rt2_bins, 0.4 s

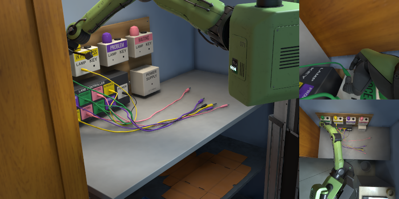R 617 -548 1050, 26 -53 -81, 86 50 -6, 10, tips 17 29 106, 18 65 108, 6 43 74, -10 40 69. Base. Camera 586 816 1455, -24 -90 -36, -96 28 -6

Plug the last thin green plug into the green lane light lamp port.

0 116 143 125 142 125 128 231 128 129 128 128 128 128 128 128 128 128 127 126 128 128 128
